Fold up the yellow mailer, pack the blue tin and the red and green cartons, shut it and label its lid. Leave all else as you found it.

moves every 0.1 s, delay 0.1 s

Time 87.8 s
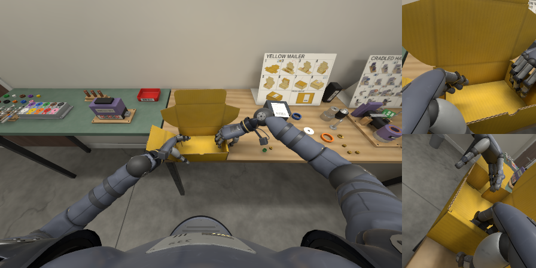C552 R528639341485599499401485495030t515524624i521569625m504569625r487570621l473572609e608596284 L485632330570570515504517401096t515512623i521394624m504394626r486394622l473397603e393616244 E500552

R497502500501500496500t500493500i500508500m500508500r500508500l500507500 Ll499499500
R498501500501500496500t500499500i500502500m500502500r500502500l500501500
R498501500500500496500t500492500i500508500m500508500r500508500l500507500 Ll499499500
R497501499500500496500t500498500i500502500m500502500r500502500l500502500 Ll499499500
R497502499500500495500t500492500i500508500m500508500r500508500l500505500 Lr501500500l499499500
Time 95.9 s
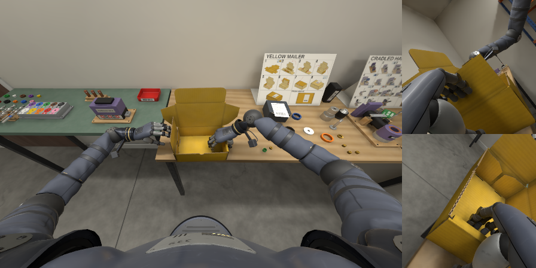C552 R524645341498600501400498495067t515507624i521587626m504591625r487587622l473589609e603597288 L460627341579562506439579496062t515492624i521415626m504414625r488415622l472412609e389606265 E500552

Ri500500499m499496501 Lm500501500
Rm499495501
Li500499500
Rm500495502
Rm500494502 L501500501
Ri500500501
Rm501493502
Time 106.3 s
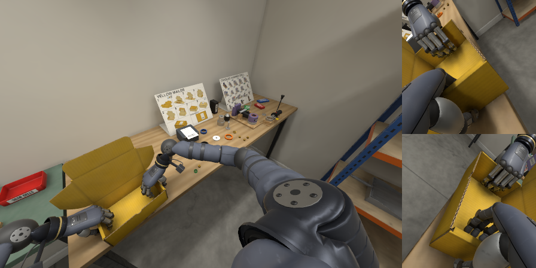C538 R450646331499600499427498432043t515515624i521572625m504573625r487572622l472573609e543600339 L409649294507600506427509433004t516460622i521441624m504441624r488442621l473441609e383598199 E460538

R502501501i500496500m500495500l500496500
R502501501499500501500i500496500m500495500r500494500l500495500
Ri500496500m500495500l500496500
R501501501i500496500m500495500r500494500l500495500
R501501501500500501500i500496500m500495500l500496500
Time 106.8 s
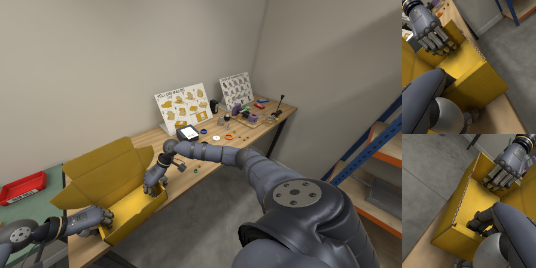C538 R450646332497600497427496432036t515515624i521566625m504565625r487564622l472567609e545600339 L409649294507600506427509433004t516460622i521441624m504441624r488442621l473441609e383598199 E460538

R502502502i500496500m500495500r500494500l500495500
R502502501499500501500i500496500m500495500l500495500
R501502501i500496500m500495500r500494500l500495500
R501502501499500501500i500496500m500495500r500494500l500495500
R501502501i500496500m500495500r500494500l500495500
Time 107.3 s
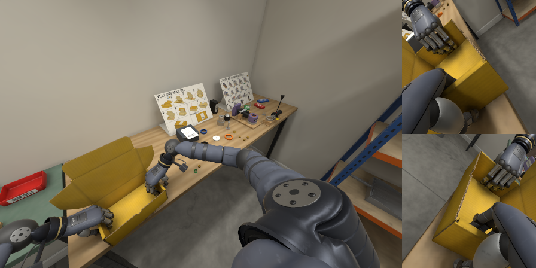C538 R451647332496600496427494432029t515515624i521560625m504558625r487556622l473559609e546601339 L409649294507600506427509433004t516460622i521441624m504441624r488442621l473441609e383598199 E460538

Ri500496500m500495500l500495500
R500501501500501500500i500495500m500495500r501499499l500496500 L499500501
R495501506500503500500i500495500 L492500509500502500500
R491501511500504500500t500508500i500499500m500502500r501502499l500503500 L485499516500504500500t501477489i499516494r500501500l500501500
R493499510499503501500t501519498i499495498m500497498r500499499l500499500 L488498513500504500500t500479490i499515494m500504498
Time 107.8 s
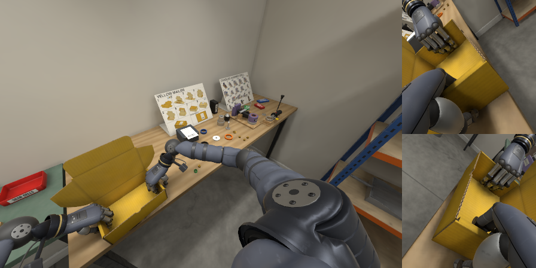C538 R449647334495600496425493434023t515515624i521553625m504552626r488553621l472554609e545601339 L407649297507600506425509434004t516460622i521441624m504441624r488442621l473441609e383598201 E460538

R498498505t501522497i499494497m500496498 L494496506501502499500t500484493i499511496m500503498
R501496500499500502500t501514497i500496498r500499500l500499500 L499495500t500495498i499504498m500501499r500501500l500499500
R501495499499500502500t499502501i501513501m500510500r500510501l500511500 L500494498501499499500t500501500i500499500m500499500r500499500
R501496499498501502500i501516501m500512500r500512501l500513499 L500495499501499499500t500502500i500498500m500498500r500498500l500497500
R500497500498501502500t499501502i500516501m501516500r500510500l501510499 L500495500501500499500i500499500m500499500r500499499l500498500
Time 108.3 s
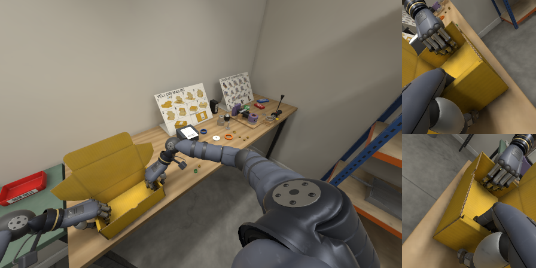C538 R448646336492599494424490436011t515530623i521556624m504556625r488558622l472559610e544601339 L404646299509599507424511436007t516462623i521440624m504440624r488441621l472441609e383598205 E460538

R500497500498500502500t499498501i500507501m500510500r500506500l500507500 L500495500501501499500t500501500i500498500m500498500r500498500l500497500
R500493500t500497501i500503501m500505500r500504500 L500492500501500498500t500505500i500496500m500495500r500495500l500494500
R501479500498500502500t500487500i500508500m500509500r500510500l500511500 L500478499502500498500t499518501i500486501m500486501r500487501l499485500
R501463500t500496500i500501500m500501500r500503500l500503500e504486508 L500463499502500498500t499510501i500494500m500495501r500494501l500492500
R502461501500502501500t500490499i500508500m500508500r500509500l500509500e505483509 L499460498501498500500t499514501i500488500m500490501r500489500l501489500
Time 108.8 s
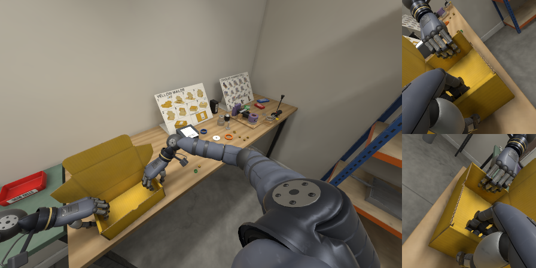C538 R449637336488599490424485437035t515522625i521571625m504572625r488572622l473574609e547599340 L405637299512599510424516436031t515475623i521429625m504429625r488431622l472428610e382595203 E460538

R504466501501504499500t500499499i500501500m500501500r500502500l500501500 L499467496499495501500t500505501i500495500m500497501r500495500l501496500
R509474502501509498500t500491499i500510500m500510500r500510500l500508500 L497475492498491501500t500512501i500487501m500488501r500488500l501491500
R514479504500515498500t500498500i500502500m500502500r500502500l500502500 L493479487498486501500t500503500i500497500m500497500r500496500l500497499e492485478
R520481506500521498500t500490500i500510500m500509500r500510500l500510500 L490480481498479501500t500510500i499491500m500490500r500490500l500490499
R526480507500527498500t501497500i500503500m500502500r500503500l500503500 L488480476498473501500t500503500i499500500m500498500r500497500l500497500
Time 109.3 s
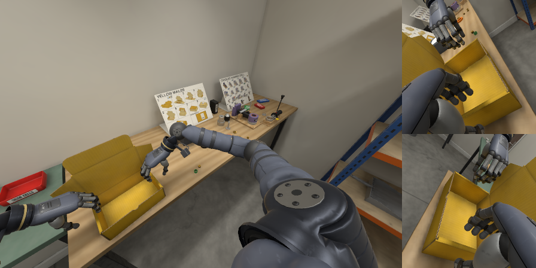C538 R453624337489599493414487450047t514516624i521578626m504578625r488578622l473580609e553593342 L402624295508599510436513424048t515484624i522420625m504422626r488421622l473420609e379589197 E460538

R529480508501530498500t501492500i500508500m500508500r500508500l500505500 L487480473498470500500t500508500i500494500m500492500r500492500l500494500
R530480509501531498500t500498500i500502500m500502500r500502500 L486480472498469500500t500503500i500499500m500498500r500498500
R529480509500531498500t500494500i500506500m500506500r500505500l500504500 L485480473498469501500t500506500i500495500m500494500r500495500l500494500
R527481509500530498500t500497500i500503500m500503500l500504499 L486481475497470501500t500503500i500497500m500497500
R522484507500524498500t500496500i500504500m500504500r500504500l500502500 L489484480498475500500t500504500i500497500m500496500r500496500l501499500
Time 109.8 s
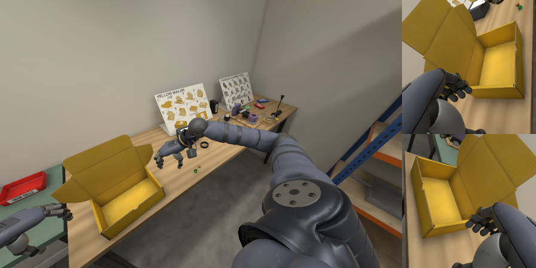C538 R468613342491600500400491502063t515508624i521586626m504586625r487586622l473588610e573583340 L395613281501600509485509402064t515492624i521414626m504414626r488414622l472411609e377579176 E460538

R516489505500517498500l500502499 L492489486499482500500t500502500l500499500
R508494503499510499500 L495495493499490500500i500499500
R502498502
R500501501
Rl500499501 L500500500
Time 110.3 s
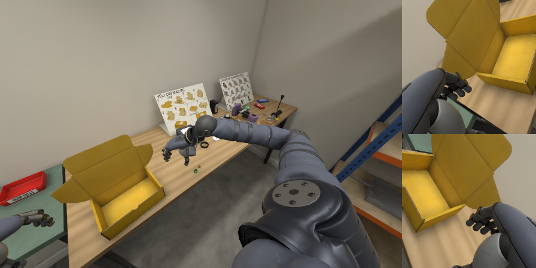C538 R474609344493600501403492524068t515505624i521588626m504588625r487589622l473591608e580578338 L392609276499600507508507401069t515495624i521412625m504411626r488411622l472409609e378574170 E460538

hold
Rl500499500
R501500499l500501500 L501499499
R501500499 L501499498
hold
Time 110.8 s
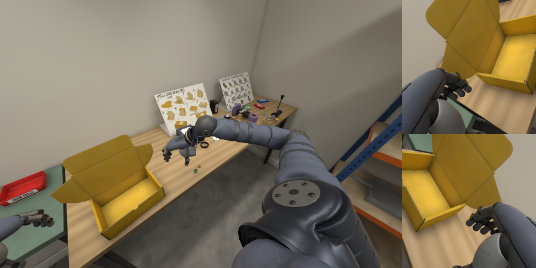C538 R474609344493600501403493524068t515505624i521588626m504588625r487589622l473591609e580578338 L392609275499600507508507401069t515495624i521412625m504411626r488411622l472409609e378574170 E460538

hold
hold
R499497500 L500497500
R496482502501502501500 L498483503502498500500
R493465504502505503500t500499500m500501500 L496466506504495501500i500499500l500499500
R491451506503507505500 L494452508505492502500
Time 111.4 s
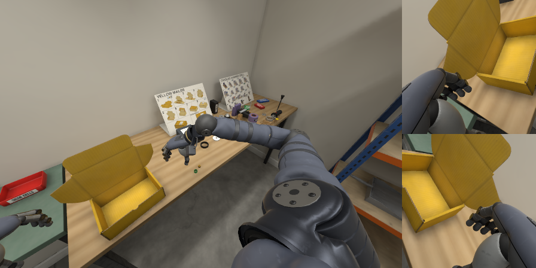C538 R474606344492600502404492525068t515505624i521588626m504588625r487589622l473591609e579578339 L392606275499600508509508401069t515495624i521412625m504411626r488411622l472409609e378573169 E460538

R489444507503509506500i500501500r500501500l500501500 L493444509506491502500t500501500m500499500r500499500
R488441507503509507500 L493441510507491502500e493486518
R488441507503509506500t500499500m500501500 L492441510507491502500e493484522
R488441507503509506500 L492441510507490502500e493484525
R488441507503509506500i500501500r500501500 L493441510507491502500t500501500i500499500m500499500r500499500l500498499e493485527
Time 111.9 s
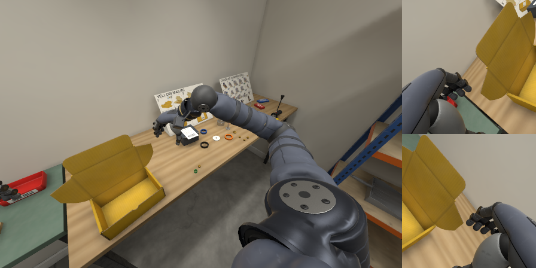C538 R468578348483598509410480539070t515504624i521589626m504589625r487590622l473591609e568573345 L388578281493598519523520405070t515496624i521411626m504410626r488410622l472410609e375568178 E460538

R488441507504509506500e469477512 L493441510507491502500e493481529
R488441507504509506500t500499500m500501500l500502499 L493441510506491502500
R488442507503509507500 L494442510506491502500
R489446506503508506500 L494445510506491502500t500501500i500499500
R491456505503506505500 L495456508505493501500
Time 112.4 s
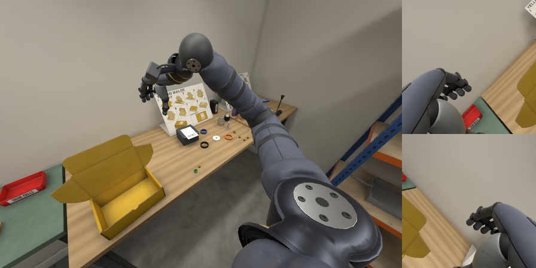C538 R461546352474595518420468552072t515503624i521590626m504591625r487591622l473590609e551561351 L384546286486595529538532413071t515496625i521410626m504410626r488409622l473411609e372557193 E460538

R494468504502505504500l499503499 L496468506504495501500
R497483502 L498483503503497501500
hold
hold
hold
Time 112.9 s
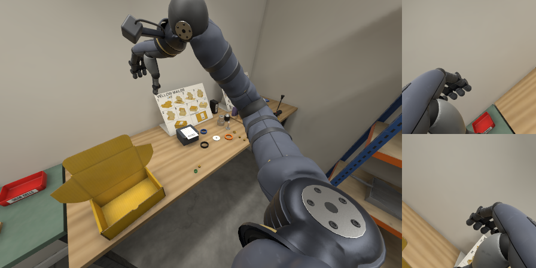C538 R458531354470593522426463556072t515503624i521590626m504591625r487591622l473591609e543553352 L382531289482593533545538419073t515497625i521409626m504410626r488409622l473411609e372550201 E460538

hold
R500500500
R500500501 L500501500
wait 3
B500500501
B500500506
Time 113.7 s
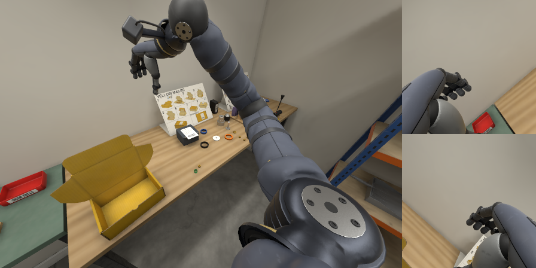C538 R458532354470593523426462556072t515503624i521590626m504591625r487591622l473591609e543553352 L382532289482593533545538419073t515497625i521409626m504410626r488409622l473411609e372550201 E460538

B500500512
B500500520
B500500526
R498500499 B500500532
L499500499 B500500537
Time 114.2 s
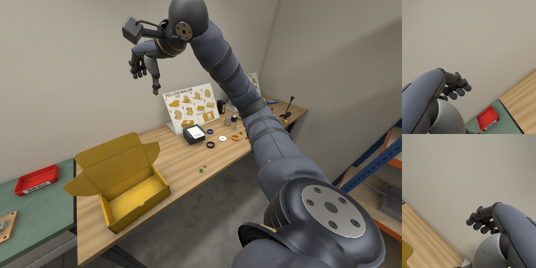C538 R458532354470593523426462556072t515503624i521590626m504591625r487591622l473591609e544553351 L382532289482593533545538419073t515497625i521409626m504410626r488409622l473411609e372550202 E460538

B500500543
R500499499 B500500549
B500500554
L500500498 B500500559
R499500499 B500500564
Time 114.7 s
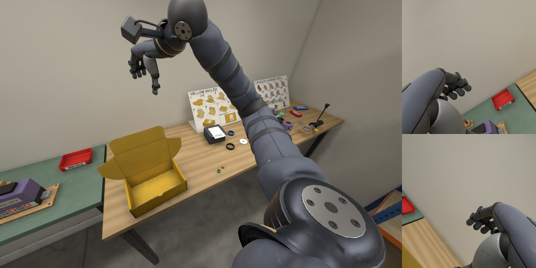C538 R457532354470593523426462556072t515503624i521590626m504591625r487591622l473591609e545553351 L381532289482593533545538419073t515497625i521409626m504410626r488409622l473411609e372550203 E460538

B500500569
B500500572
L499499499 B500500575
B500500578
B500500581
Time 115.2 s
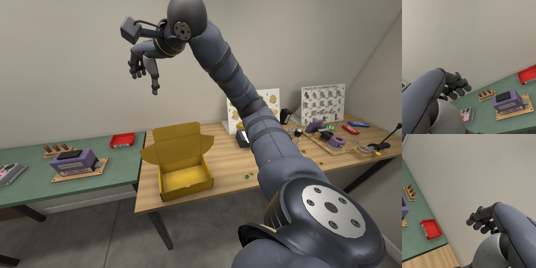C538 R457532354470593523426462556072t515503624i521590626m504591625r487591622l473591609e546553351 L381532289482593533545538419073t515497625i521409626m504410626r488409622l473411609e372550204 E460538

B500500584
B500500586
B500500587
B500500587
R500500499 B500500587
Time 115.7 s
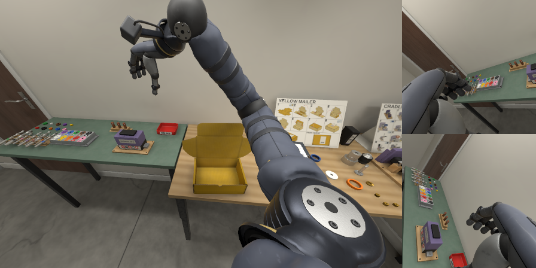C538 R457532354470593523426462556072t515503624i521590626m504591625r487591622l473591609e547553351 L381532289482593533545538419073t515497625i521409626m504410626r488409622l473411609e372550204 E460538

B500500587
B500500587
B500500585
B500500583
B500500581
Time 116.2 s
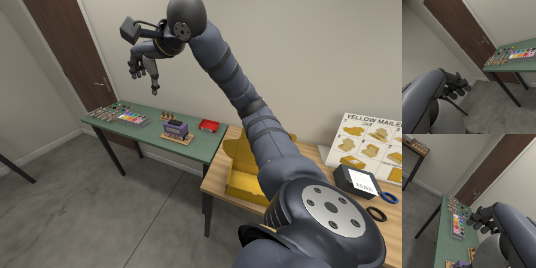C538 R457532354470593523426462556072t515503624i521590626m504591625r487591622l473591609e542553352 L381532289482593533545538419073t515497625i521409626m504410626r488409622l473411609e372550200 E460538

R501499500 B500500579
B500500576
L501500500 B500500572
B500500568
R501500500 B500500563
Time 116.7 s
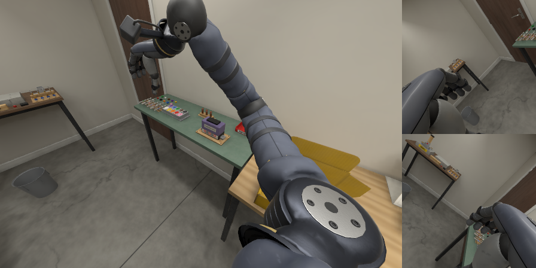C538 R457532354470593523426462556072t515503624i521590626m504591625r487591622l473591609e546553351 L381532289482593533545538419073t515497625i521409626m504410626r488409622l473411609e372550204 E460538

B500500559
B500500554
B500500549
R501500500 B500500543
L501500501 B500500537
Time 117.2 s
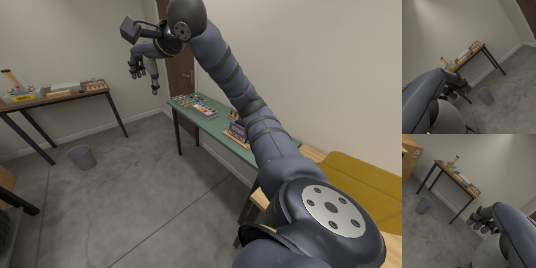C538 R457532354470593523426462556072t515503624i521590626m504591625r487591622l473591609e545553351 L381532289482593533545538419073t515497625i521409626m504410626r488409622l473411609e372550203 E460538

B500500531
R502500501 B500500524
B500500518
L501500501 B500500512
R501500500
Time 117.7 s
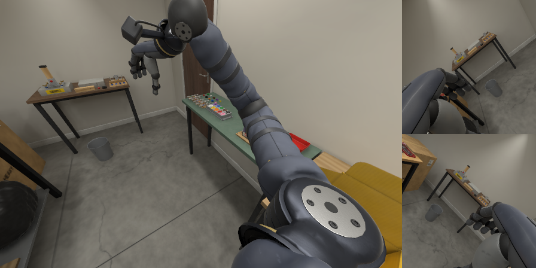C538 R458532354470593523426462556072t515503624i521590626m504591625r487591622l473591609e543553352 L381532289482593533545538419073t515497625i521409626m504410626r488409622l473411609e372550201 E460538

B498500501
B493500499
B487500500
B481500500
B475500500
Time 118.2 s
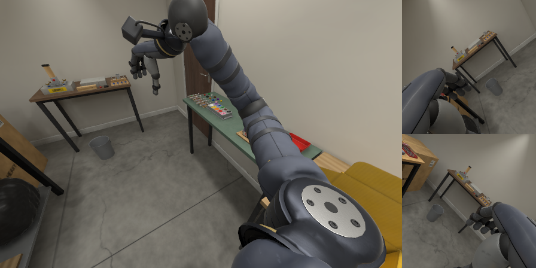C538 R458532354470593522426463556072t515503624i521590626m504591625r487591622l473591609e543553352 L382532289482593533545537419073t515497625i521409626m504410626r488409622l473411609e372550201 E460538

B469500500
B464500500
B459500500
B454500499
B449500499
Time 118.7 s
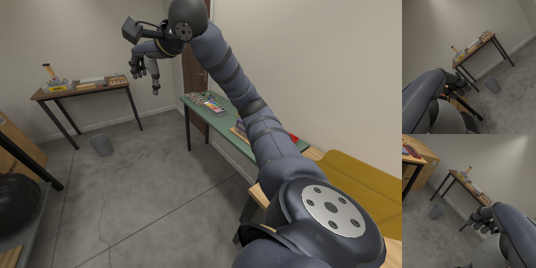C538 R458532354470593522426463556072t515503624i521590626m504591625r487591622l473591609e542553353 L382532289482593533545538419073t515497625i521409626m504410626r488409622l473411609e371550202 E460538

B445500500
B441500500
R501499499 L501499499 B437500500
B434500500
B431500500
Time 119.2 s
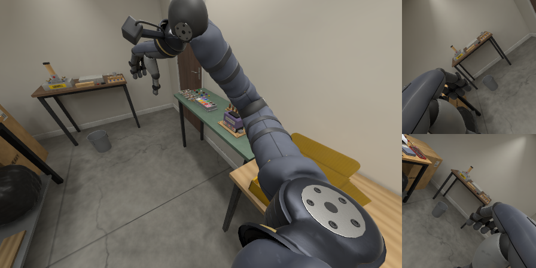C538 R458532354470593523426463556072t515503624i521590626m504591625r487591622l473591609e541553354 L382532289482593533545538419073t515497625i521409626m504410626r488409622l473411609e370550203 E460538

B429500500
B427500500
B426500500
B425500499
B424500499
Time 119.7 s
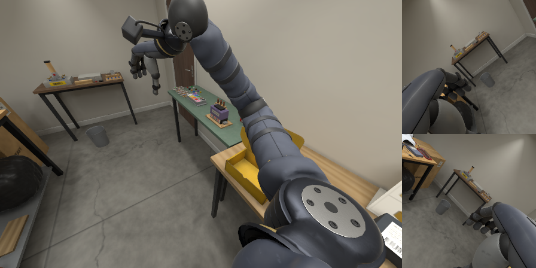C538 R458532354470593523426462556072t515503624i521590626m504591625r487591622l473591609e540553355 L382532289482593533545538419073t515497625i521409626m504410626r488409622l473411609e370550204 E460538

B424500500
B425500500
B426500500
B427500500
B429500500
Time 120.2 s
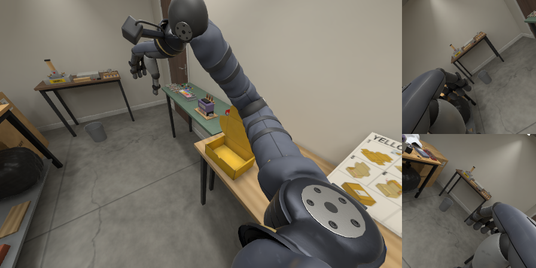C538 R458532354470593523426462556072t515503624i521590626m504591625r487591622l473591609e543553352 L382532289482593533545538419073t515497625i521409626m504410626r488409622l473411609e372550201 E460538

B432500500
B435500499
B438500499
B441500500
B445500500
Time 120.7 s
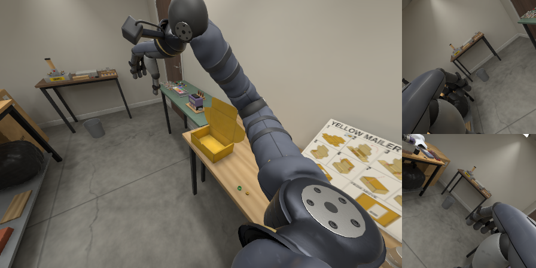C538 R458532354470593523426462556072t515503624i521590626m504591625r487591622l473591609e541553354 L382532289482593533545538419073t515497625i521409626m504410626r488409622l473411609e370550203 E460538

B450500500
B455500500
B460500500
B465500500
B470500500
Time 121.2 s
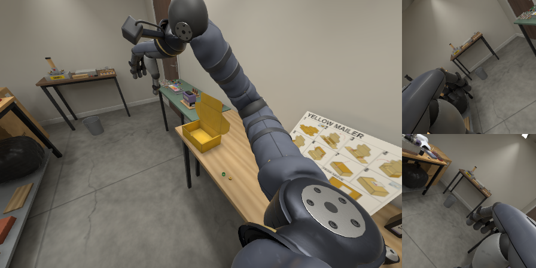C538 R458532354470593523426462556072t515503624i521590626m504591625r487591622l473591609e541553354 L382532289482593533545538419073t515497625i521409626m504410626r488409622l473411609e371550202 E460538

B476500500
B482500500
B488500500
B493500500
B498500498
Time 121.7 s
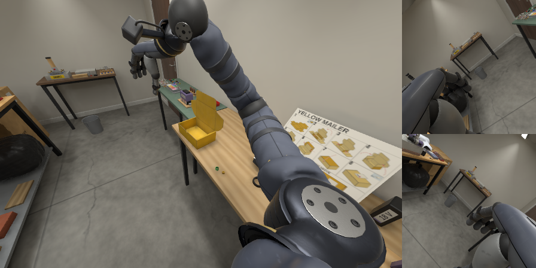C538 R458532354470593523426462556072t515503624i521590626m504591625r487591622l473591609e542553353 L381532289482593533545538419073t515497625i521409626m504410626r488409622l473411609e372550201 E460538

B500500493
B501500486
B500500478
B500500471
R503499500 L502499501 B500500465
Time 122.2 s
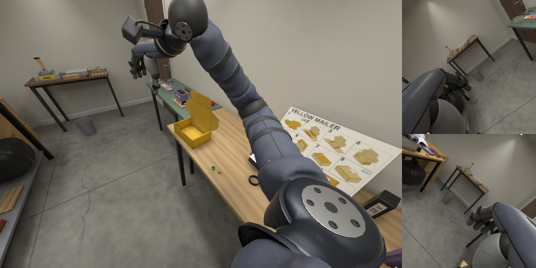C538 R458532354470593523426462556072t515503624i521590626m504591625r487591622l473591609e542553352 L382532289482593533545538419073t515497625i521409626m504410626r488409622l473411609e373550199 E460538

B500500458
B500500452
B500500446
B500500441
R501500500 B500500436
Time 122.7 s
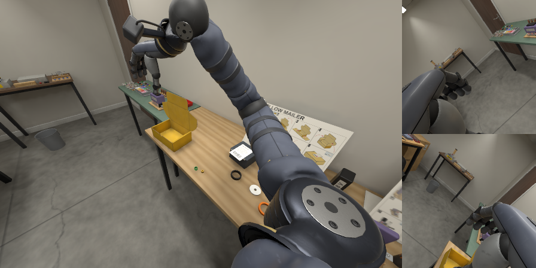C538 R458532354470593523426462556072t515503624i521590626m504591625r487591622l473591609e543553352 L382532290482593533545538419073t515497625i521409626m504410626r488409622l473411609e372550201 E460538

L502500500 B500500432
R501500500 B500500428
R501500500 L501500501 B500500424
B500500420
B500500417
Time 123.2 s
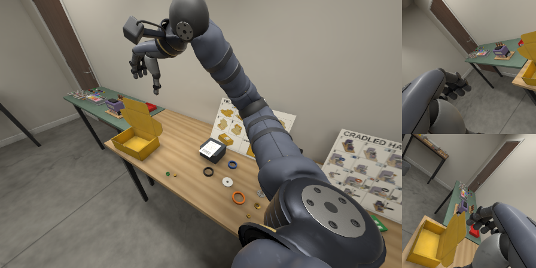C538 R458532355470593523426462556072t515503624i521590626m504591625r487591622l473591609e539553353 L382532290482593533545538419073t515497625i521409626m504410626r488409622l473411609e373550197 E460538

R501500500500501500500 B500500416
B500500414
B500500413
B500500413
B500500414
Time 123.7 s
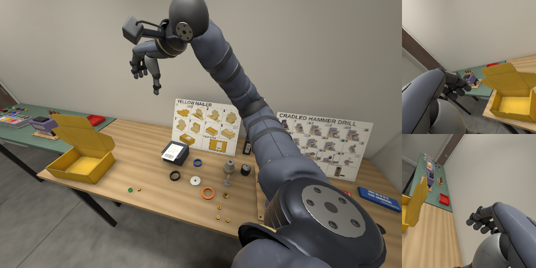C538 R458532355470593523427462557072t515503624i521590626m504591625r487591622l473591609e539553353 L382532290482593533545538419073t515497625i521409626m504410626r488409622l473411609e373550197 E460538

B500500415
B500500416
B500500418
B500500421
B500500424
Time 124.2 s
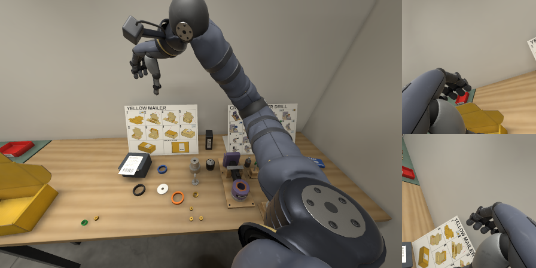C538 R458532355470593523427462557072t515503624i521590626m504591625r487591622l473591609e539553353 L382532290482593533545538419073t515497625i521409626m504410626r488409622l473411609e373550197 E460538

B500500428
B500500432
B500500437
B500500442
B500500448
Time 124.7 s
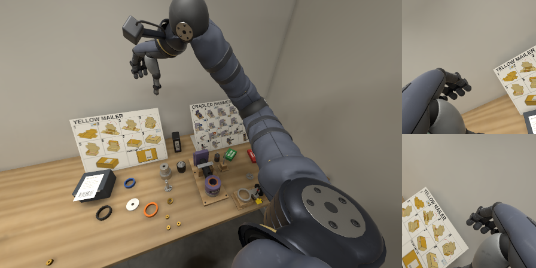C538 R458532355470593523427462557072t515503624i521590626m504591625r487591622l473591609e540553352 L382532290482593533545538419073t515497625i521409626m504410626r488409622l473411609e373550198 E460538

R499499499 L499500498 B500500454
B500500461
B500500467
R499500499 B500500474
R499500499500499500500 B500500480
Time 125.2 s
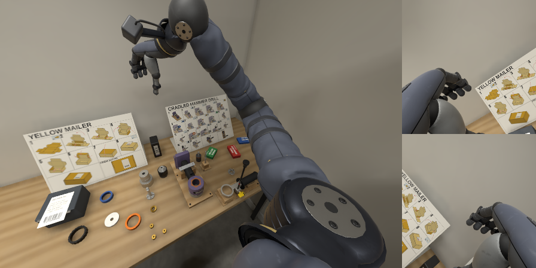C538 R458532355470593523427462557072t515503624i521590626m504591625r487591622l473591609e541553352 L382532289482593533545538419073t515497625i521409626m504410626r488409622l473411609e372550200 E460538

B500500488
L499500498 B500500495
hold
R499500499
L500500500
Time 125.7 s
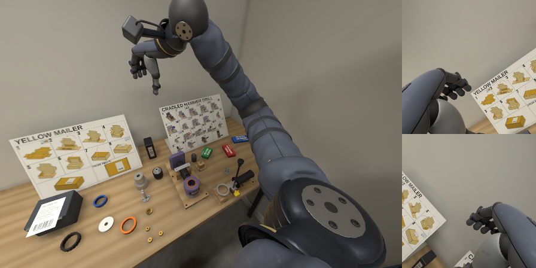C538 R458532354470593523426462556072t515503624i521590626m504591625r487591622l473591609e543553352 L381532289482593533545538419073t515497625i521409626m504410626r488409622l473411609e372550201 E460538

hold
hold
R513513508500496498500
R527527515499491496500
R538538521499488495500
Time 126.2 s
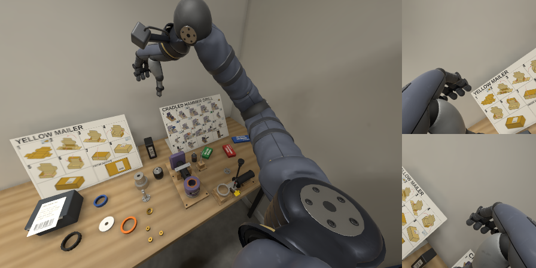C538 R461535357471593521423464553072t515503624i521590626m504591625r487591622l473591609e546555352 L382532289482593533545538419073t515497625i521409626m504410626r488409622l473411609e373550201 E460538

R543542525499487495500t500501500
R544544525499487495500t501500500
R543544524498487494500t501500500
R542544523499486494500t500499500
R542544524499486494500t500501500
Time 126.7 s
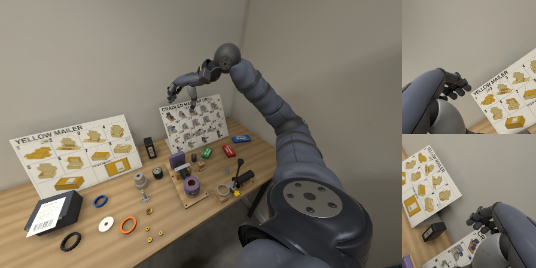C538 R483558369476596513410473534072t516503624i521590626m504591625r487591622l473591609e575567343 L381532289482593533545538419073t515497625i521409626m504410626r488409622l473411609e372550201 E460538

R543544525499486494500t499500500m500499500
R543544525499486494500
R543544525499487494500 L500500500
R542544525499487494500t500501500r500499500l499501500
R542545524499486494500
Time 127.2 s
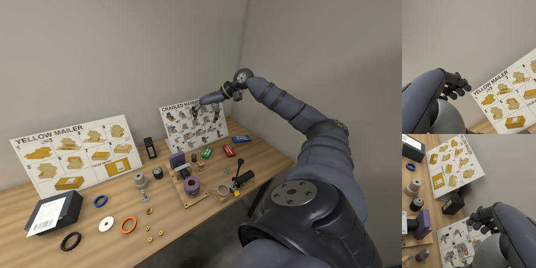C538 R506582382484599506402483511072t515503624i521590626m504590625r487591622l473591608e594563331 L381532289482593533545538419073t515497625i521409626m504410626r488409622l473411609e372550201 E460538

R542545524499486494500
R543545524500486494500e493510506
R542545524500486493500
R542543524499486493500i500499500
R539542522499487494500
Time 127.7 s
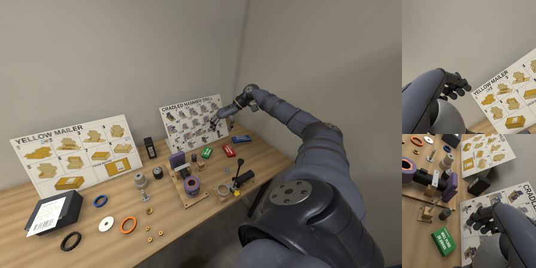C538 R529605395493600501401494486071t515504624i521590626m504590625r487590622l472592608e593567332 L381532289482593533545538419073t515497625i521409626m504410626r488409622l473411609e372550201 E460538

R532535518500489495500
R523525513500491496500
R512512507500495497500
R504504502
hold
